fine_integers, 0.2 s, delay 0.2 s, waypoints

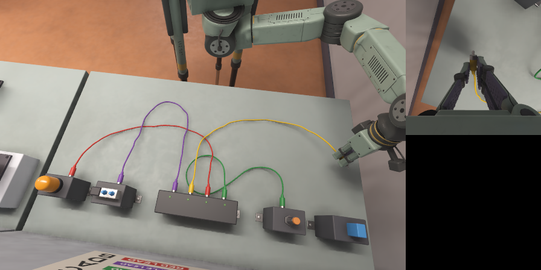R 734 240 90, 8 0 -100, 10 -99 1, 14. Base. Camera 793 -204 677, -37 8 -93, 24 97 -1
73397,23955,9028,31323,1632,1331,1391,0,0,0

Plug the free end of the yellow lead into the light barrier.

78727,20550,8028,31136,-3244,1367,0,-69,5,-2
